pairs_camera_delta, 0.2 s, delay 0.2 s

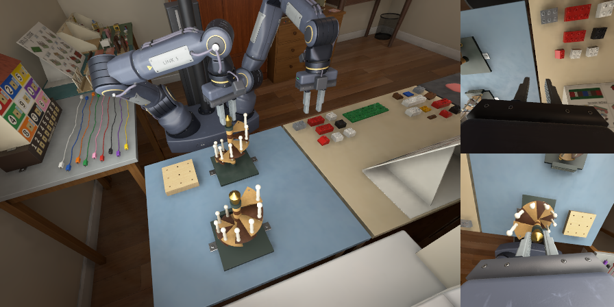R -7 -106 648, 9 68 73, -84 44 -31, 25. L 274 -151 715, 11 81 57, 99 -15 2, 32. Base. Camera 1363, -9 -68 -72

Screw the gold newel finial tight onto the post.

R: position x=+1 y=+0 z=+0 rotation rx=+4.5 ry=+33.8 rz=+36.0 grip=-25 | L: position x=+0 y=+0 z=+0 | base forward=+0 left=+0 turn_left=+0.0
